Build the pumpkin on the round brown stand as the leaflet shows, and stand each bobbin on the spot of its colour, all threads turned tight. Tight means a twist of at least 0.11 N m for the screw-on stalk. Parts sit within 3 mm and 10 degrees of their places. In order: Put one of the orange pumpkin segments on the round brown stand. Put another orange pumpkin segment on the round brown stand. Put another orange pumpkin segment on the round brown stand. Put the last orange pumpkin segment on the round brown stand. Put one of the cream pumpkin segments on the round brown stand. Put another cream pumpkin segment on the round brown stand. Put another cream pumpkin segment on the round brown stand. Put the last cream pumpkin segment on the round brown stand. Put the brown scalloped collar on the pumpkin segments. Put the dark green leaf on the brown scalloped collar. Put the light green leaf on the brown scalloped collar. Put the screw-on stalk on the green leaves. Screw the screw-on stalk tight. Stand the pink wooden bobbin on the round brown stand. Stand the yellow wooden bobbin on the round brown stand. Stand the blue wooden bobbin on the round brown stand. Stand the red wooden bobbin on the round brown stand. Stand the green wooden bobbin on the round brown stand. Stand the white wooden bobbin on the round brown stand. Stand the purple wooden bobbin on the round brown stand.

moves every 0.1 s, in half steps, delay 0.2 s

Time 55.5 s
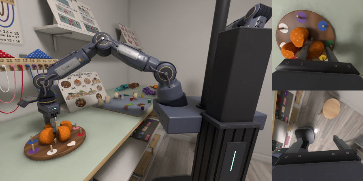C513 R666507516500600500599500512110e664437439 L400585382501600500416501554058e457484413

hold
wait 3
L502466499
L502430500
L503398505
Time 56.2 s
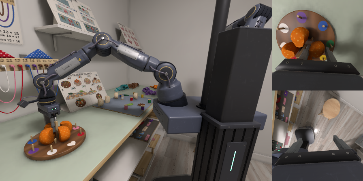C513 R666507516500600500599500512110e664437439 L400585381501600500416501554053e457484413

L505390514500502500500
L511398538500516500500
L521418565500530500500
L528448594500538500500
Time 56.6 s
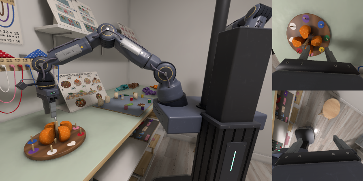C513 R666507516500600500599500512110e664437439 L401565383500600500416500555053e462473414

L531478607500538498500
L533500615500540498500
L532510613500540500500
L532514613500540500500
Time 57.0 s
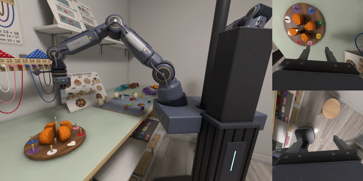C513 R666507516500600500599500512110e664437439 L406556403501600500434501575053e471461421

L531516615500540500500
L532516611502538499500
L532516611502538499500
L532516611500538500500
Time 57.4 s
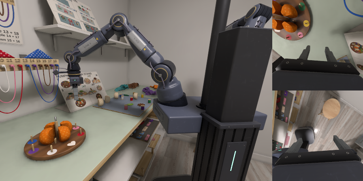C513 R666507516500600500599500512110e664437439 L412560426500600499457501590053e477457428

L531516615500540500500
L532516611500540500500
L534516613502540500500
L534516613502538500500
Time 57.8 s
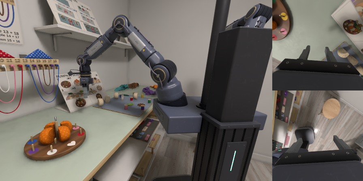C513 R666507517500600500599500512110e664437439 L419563449501600499484501599053e479457435

L532516613500538500500
L532516613500540500500
L532514611502540500500
L532514613502540500500
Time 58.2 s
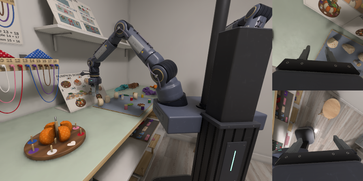C513 R666507516500600500599500512110e664437439 L425567473501600499511501599053e480460444

L532516613500538500500
L532516611500538500500
L530516604502536500500
L526512589502532500500
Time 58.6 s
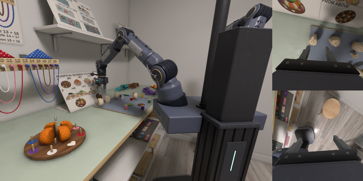C513 R666507517500600500599500512110e664437439 L432570496501600499538500592053e481466454

L519508564502522500500
L510504535502512500500
hold
hold
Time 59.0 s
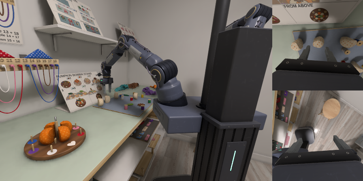C513 R666507517500600500599500512110e664437439 L436573513500600500556500583053e482474463

L500496498500500500500
hold
L502498499
L500502498500500500514
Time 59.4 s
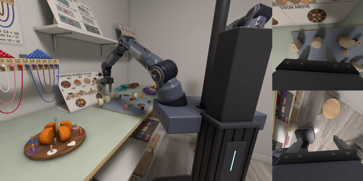C513 R666507516500600500599500512110e664437439 L436573514501600500557500582053e482475464

L500516498
L501534496
L501548496
L501550496
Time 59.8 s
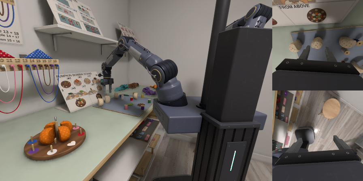C513 R666507516500600500599500512110e664437439 L436575514501600500557500582057e482475465

L500542498
L502534499501502502500
L502518499
hold
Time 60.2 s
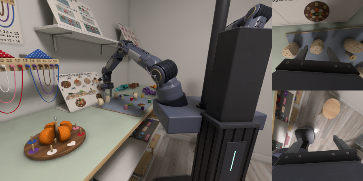C513 R666507517500600500599500512110e664437439 L436585514501600500557500582067e480481467

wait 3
L500498498500500500460
L500498498500500500460
L500498498500500500460
hold
L500498498500500500460
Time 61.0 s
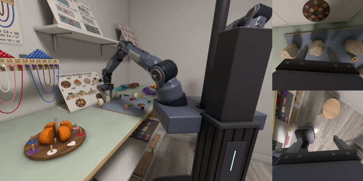C513 R666507516500600500599500512110e664437439 L437587514500600500558500582067e480482467

L502498499500500500490
L500482498500500500490
L499452494500500500490
L497422481500496500500
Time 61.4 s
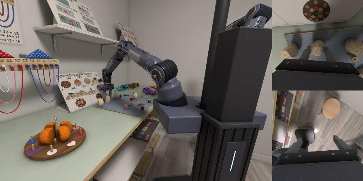C513 R666507516500600500599500512110e664437439 L437587513500600500558500582049e480482467

L493406463500490500500
L488408439500484500500
L483424418500482500500
L479448402498480500500
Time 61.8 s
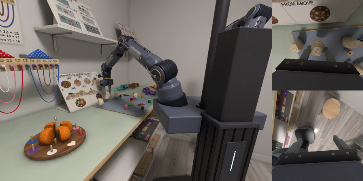C513 R666507517500600500599500512110e664437439 L436573510500600500555500583049e482473462

L475466391499480498500
L476484389499480498500
L474494387500480500500
L476500387500480500500
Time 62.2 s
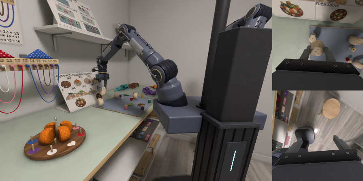C513 R666507516500600500599500512110e664437439 L431562491500600500543500590049e483461450

L475502385500480500500
L474504387500480500500
L475504385500480500500
L475504383498480501500
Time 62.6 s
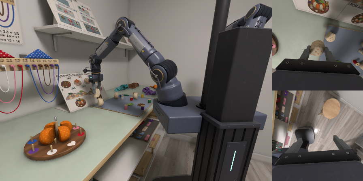C513 R666507516500600500599500512110e664437439 L426561469500600500530500595049e482456440

L475504383498480501500
L475504385500480500500
L475504385500478500500
L475504385500478500500
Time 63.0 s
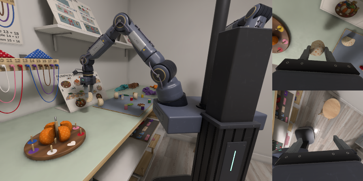C513 R666507516500600500599500512110e664437439 L421563445500600499516501599049e480455432

L476504387500480500500
L474504387500482502500
L475504385500480502500
L477506385500480500500
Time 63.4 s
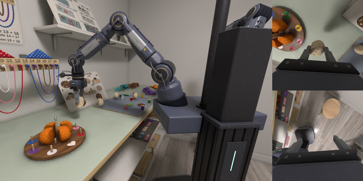C513 R666507516500600500599500512110e664437439 L415564422501600500501500600049e476456425

L476504387500480500500
L479504400500482502500
L485502420500486502500
L492500449500492500500
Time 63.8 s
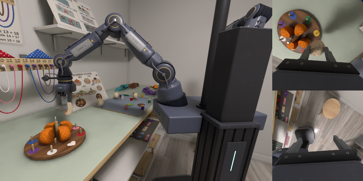C513 R666507516500600500599500512110e664437439 L410565399500600500487500599049e471461418

L496498474
hold
hold
L500504498500498500500
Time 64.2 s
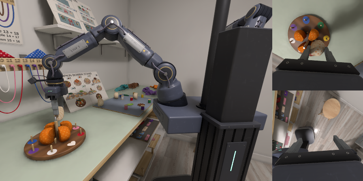C513 R666507516500600500599500512110e664437439 L407565387500600500480500598049e468465414

L499510496500496500500
L501522496
L503530497
L503536497
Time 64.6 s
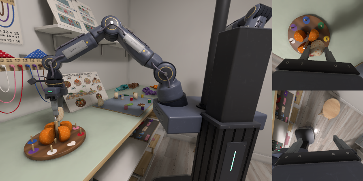C513 R666507516500600500599500512110e664437439 L407567387500600499479501598049e467465413

L503536497
L503532497
L502528499
L502516499
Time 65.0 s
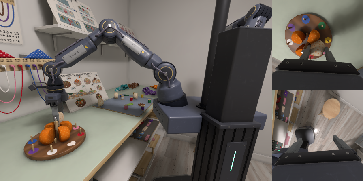C513 R666507516500600500599500512110e664437439 L407574387500600499479501598049e465469413

hold
hold
hold
L500506500
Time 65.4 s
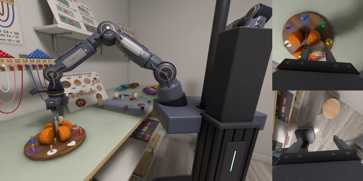C513 R666507516500600500599500512110e664437439 L408578386500600499479501598049e464471413

L500514498
L500520498
L502520499
L502518499
